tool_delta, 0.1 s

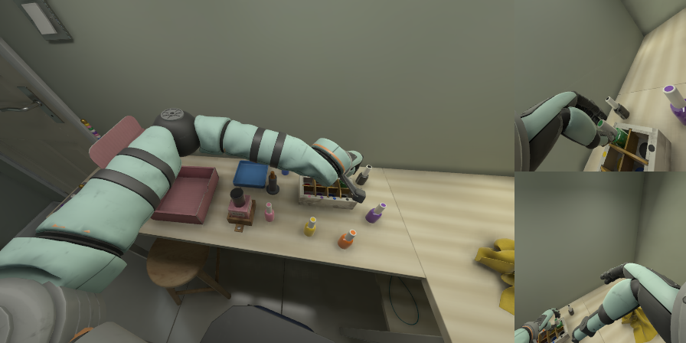R 310 71 66, -37 66 65, 89 4 46, 81, tips 13 -10 103, 18 89 104, 3 90 105. L 224 385 307, 23 96 15, -70 27 -66, 21, tips 13 -23 105, 17 -56 106, 3 -56 105. Base. Head 19 36. Camera 472, -6 75 66, 100 8 0

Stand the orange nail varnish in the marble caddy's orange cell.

R500500500 L501496483500500500499t500500500i500500500m500501500 B500500500 E500499
